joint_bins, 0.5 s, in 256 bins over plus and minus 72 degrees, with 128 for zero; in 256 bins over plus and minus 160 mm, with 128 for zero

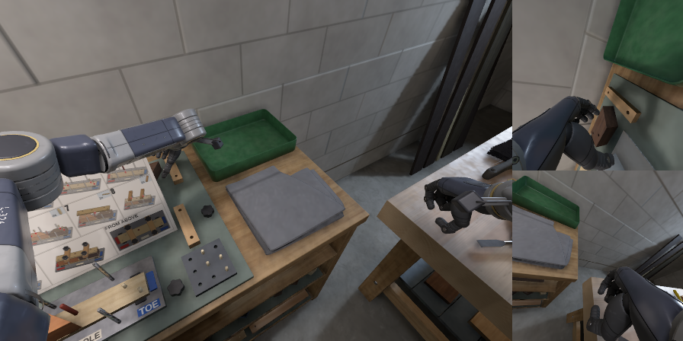R joints 101 96 -92 118 81 -50 22, 402 -380 202, 0 0 -100, 100 0 0, 11, tips 18 28 106, 17 66 107, 6 43 74, -10 40 66, -22 39 59. L joints 22 87 -107 57 51 -79 55, 647 283 119, -21 49 -85, -94 -33 4, 74, tips 15 -2 124, 21 -91 126, 4 -91 125, -12 -91 122, -27 -91 108. Torso joints 641. Base. Head 0 46. Camera 115 -2 644, 69 0 -72, 0 -100 0

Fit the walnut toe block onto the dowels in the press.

128 128 128 128 128 128 128 30 128 128 128 128 128 128 128 128 128 128 128 128 128 128 128 121 118 121 94 124 139 117 198 128 128 128 128 128 128 128 128 128 128 128 128 128 128 128 128 128 128 128 128 128
